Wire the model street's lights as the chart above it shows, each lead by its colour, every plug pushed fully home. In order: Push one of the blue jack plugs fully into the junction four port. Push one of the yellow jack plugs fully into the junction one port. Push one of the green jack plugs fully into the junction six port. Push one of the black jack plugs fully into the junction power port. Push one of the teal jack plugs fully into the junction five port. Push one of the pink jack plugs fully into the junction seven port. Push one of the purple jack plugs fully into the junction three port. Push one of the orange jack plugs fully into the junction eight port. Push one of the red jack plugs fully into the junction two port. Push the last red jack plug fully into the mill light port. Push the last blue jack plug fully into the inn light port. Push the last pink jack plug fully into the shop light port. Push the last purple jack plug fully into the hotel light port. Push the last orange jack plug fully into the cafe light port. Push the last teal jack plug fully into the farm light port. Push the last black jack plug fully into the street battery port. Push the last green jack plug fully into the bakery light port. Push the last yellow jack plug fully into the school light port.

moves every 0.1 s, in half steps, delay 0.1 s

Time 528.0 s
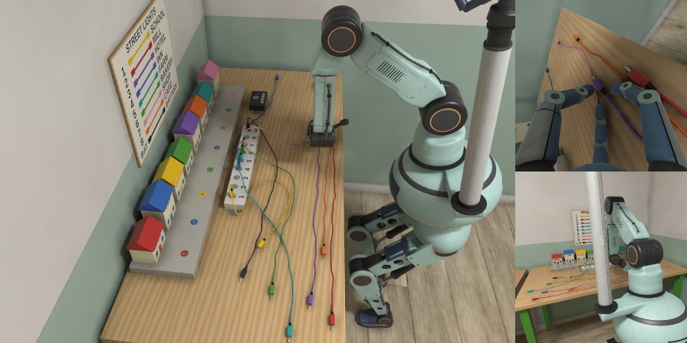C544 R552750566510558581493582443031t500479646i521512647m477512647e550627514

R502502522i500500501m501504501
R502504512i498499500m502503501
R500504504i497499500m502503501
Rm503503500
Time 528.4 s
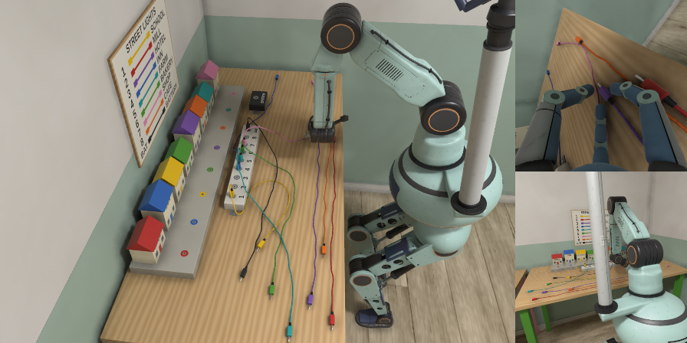C544 R552750570510557581493582443030t500479646i520511647m478512647e551627518

Rm503502500
Rt500504500i495497500m506500500
Rt500505500m506498499
R500504500t500505500i495497499m506497499
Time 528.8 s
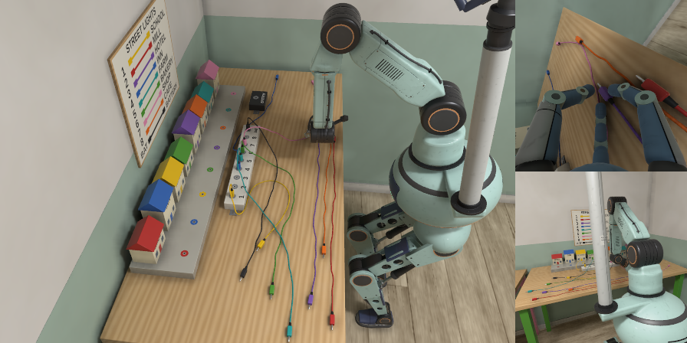C544 R552750570510557581493582443024t500481647i517510647m480511647e551627518

R501506498t500505500i495497499m506497499
Rt500505500i495497500m505498500
Rt500505500m505499500
R500502500t500501500i499500500m501501500
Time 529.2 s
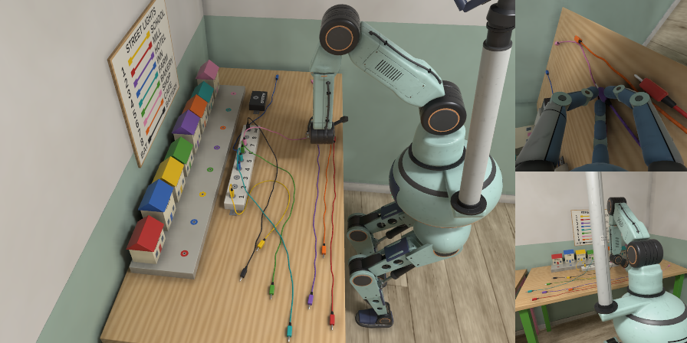C544 R552751570510557581493582443012t500488647i512507647m485506647e550628518

Rt500506497i491495495m510496495
Rt500513493i481490488m520491489
R500496500t500519489i474486481m527487482
R500488500i474487481m526488482
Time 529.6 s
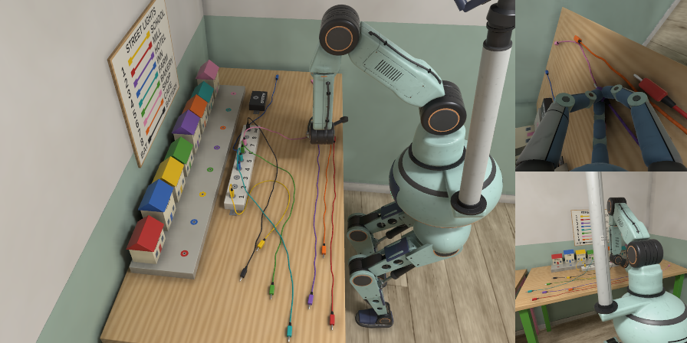C544 R552751570510557581493582443003t500495643i510503646m488503646e550628518

R500476500i475488482m525490483
R500466500t500511493i477489484m524491485
R500460500t500510494i478490485m523491486
R500462500t500509494i478491486m522492487
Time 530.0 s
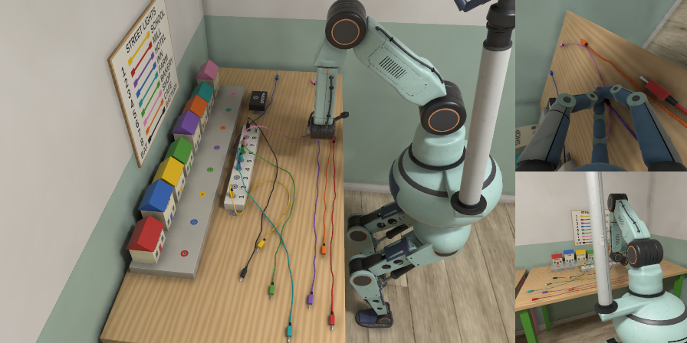C544 R552745570510557581493582443002t500496643i510503646m488503645e553624517

R500474500i479491486m521492487
R500486500t500509495i480491487
Rm521492488
hold
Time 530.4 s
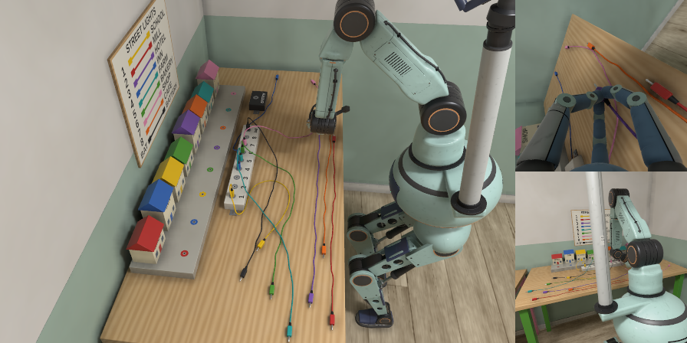C544 R552740570510557581493582443002t500496643i510503646m488503646e558618516

hold
R490490487497500501500t500508495i481492488m519493488
R479478472493502501500t500507495i482493489m519493489
R465472449484506507500t500507496i483493490m518494490
